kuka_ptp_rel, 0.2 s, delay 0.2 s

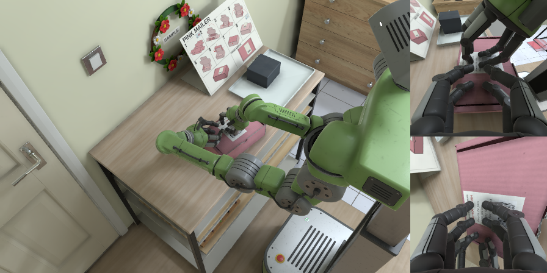R joints -33 -6 42 81 17 -114 -104, 541 -1 95, 51 -9 -86, -84 16 -51, 13, tips 18 -16 147, 18 14 146, -18 14 146, -18 -16 147. L joints 8 17 48 23 105 -134 34, 551 64 104, -18 -83 -53, -97 23 -4, 16, tips 18 16 147, 18 -16 147, -18 -16 147, -18 15 146. Torso joints 720. Base. Camera -11 673 1265, 41 -40 -82, -77 -64 -8

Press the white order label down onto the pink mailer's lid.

R: PTP_REL {A1 -2.24, A2 -3.15, A3 1.59, A4 2.39, A5 0.34, A6 -2.26, A7 2.78}
R: GRIP(19.7)
L: PTP_REL {A1 0.12, A2 0.04, A3 0.48, A4 -0.26, A5 0.34, A6 -0.44, A7 0.45}
L: GRIP(15.8)
